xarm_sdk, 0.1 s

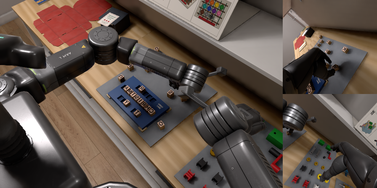R 434 -212 1031, 0 0 -100, 100 0 0, 96, tips 15 -12 123, 21 106 124, 4 106 125, -13 107 122, -28 104 102. L 551 64 845, 0 0 -100, -42 -91 0, 12, tips 15 -27 124, 15 -66 126, 7 -43 74, -9 -40 66, -21 -39 59. Base. Camera 115 -338 1612, 32 52 -79, 77 -63 -11
right.set_servo_cartesian([434.1, -211.7, 1031.5, -179.8, 0.0, 90.0])
right.set_gripper_position(850)
right.move_thumb(15.0, -12.0, 123.1)
right.move_index(21.1, 105.6, 124.2)
right.move_middle(4.0, 106.3, 125.3)
right.move_ring(-12.5, 106.7, 121.6)
right.move_little(-28.1, 104.4, 102.2)
left.set_servo_cartesian([551.4, 63.6, 844.6, 179.9, 0.0, -24.7])
left.set_gripper_position(104)
left.move_thumb(14.9, -27.5, 124.2)
left.move_index(14.9, -65.5, 125.7)
left.move_middle(6.6, -43.0, 73.6)
left.move_ring(-9.5, -40.2, 65.9)
left.move_little(-21.1, -39.2, 59.4)
base.move(0.0, 0.0, 0.0)

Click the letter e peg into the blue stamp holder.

right.set_servo_cartesian([434.2, -211.4, 1031.5, -179.8, 0.0, 90.0])
left.set_servo_cartesian([550.9, 62.7, 842.3, 179.9, 0.0, -24.9])
left.set_gripper_position(102)
left.move_thumb(15.3, -27.2, 124.2)
left.move_index(14.7, -65.4, 125.7)
left.move_middle(6.6, -43.1, 73.8)
left.move_ring(-9.5, -39.7, 65.3)
left.move_little(-20.9, -39.2, 59.0)
